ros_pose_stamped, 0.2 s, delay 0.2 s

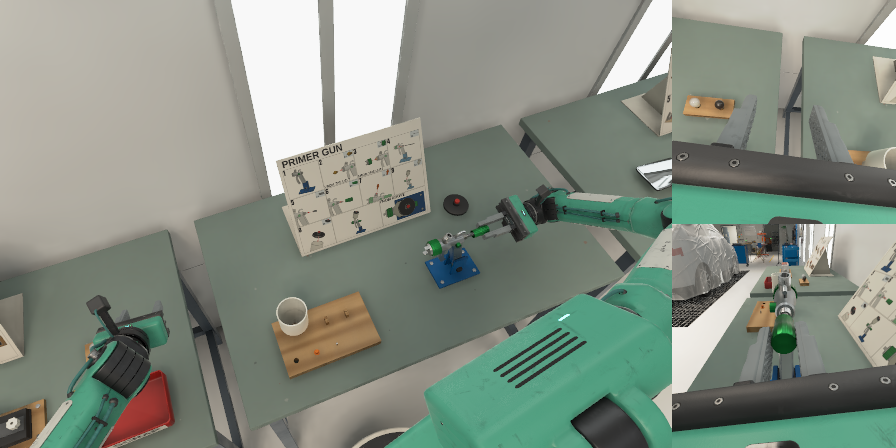R 444 -469 175, 20 98 1, 97 -19 15, 23. L 616 322 338, 74 -20 -65, -27 -96 0, 53. Base. Camera 114 189 1180, 46 -29 -84, -55 -84 -1
right_pose: {position: {x: 0.4444, y: -0.4693, z: 0.1755}, orientation: {x: -0.509, y: -0.488, z: -0.582, w: 0.406}}
right_gripper: {position: 0.0232}
left_pose: {position: {x: 0.6158, y: 0.3223, z: 0.3378}, orientation: {x: 0.899, y: -0.122, z: 0.418, w: 0.056}}
left_gripper: {position: 0.0531}
base: {forward: 0.0000, left: 0.0000, turn_left: 0.000}

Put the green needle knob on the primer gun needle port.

right_pose: {position: {x: 0.4464, y: -0.4591, z: 0.1754}, orientation: {x: -0.509, y: -0.488, z: -0.582, w: 0.405}}
right_gripper: {position: 0.0000}
left_pose: {position: {x: 0.6157, y: 0.3222, z: 0.3378}, orientation: {x: 0.899, y: -0.122, z: 0.418, w: 0.056}}
